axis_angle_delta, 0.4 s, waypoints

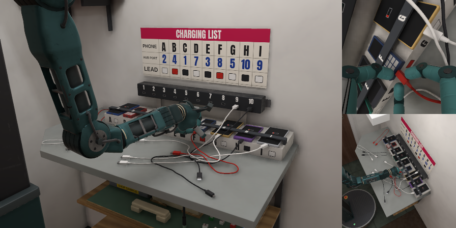R 607 -27 56, 71 2 -70, -70 -3 -71, 22, tips 0 -19 136, 17 10 137, -17 10 136. Base. Camera -311 -579 491, 76 56 -33, 58 -81 -3

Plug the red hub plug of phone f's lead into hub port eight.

position: -0.2 0.0 0.2; rotation: 0.94 -0.02 -0.34 0.1; gripper: 2.2; thumb: 0.0 0.0 0.0; index: -0.1 0.0 -0.1; middle: 0.0 0.0 0.0
base: 0.0 0.0 0.0
